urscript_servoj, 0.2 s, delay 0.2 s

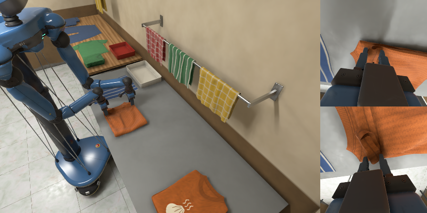R joints -56 8 93 0 -98 14, 313 129 46, 2 4 -100, 67 -74 -2, 33. L joints 9 8 93 -2 -100 33, 480 286 47, 0 3 -100, 67 -74 -2, 35. Torso joints 737. Base. Camera 988 -800 1133, -16 70 -70, 98 22 -1
servoj([-0.9720, 0.1373, 1.6201, 0.0069, -1.7093, 0.2381]) # right
rq_move(165) # right
servoj([0.1590, 0.1330, 1.6287, -0.0305, -1.7523, 0.5753]) # left
rq_move(161) # left
set_torso([0.737])
set_base([0.000, 0.000, 0.0000])

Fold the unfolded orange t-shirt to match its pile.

servoj([-0.9517, 0.1426, 1.6161, 0.0523, -1.7170, 0.2255]) # right
rq_move(86) # right
servoj([0.1417, 0.1510, 1.6068, -0.0667, -1.7829, 0.5839]) # left
rq_move(80) # left
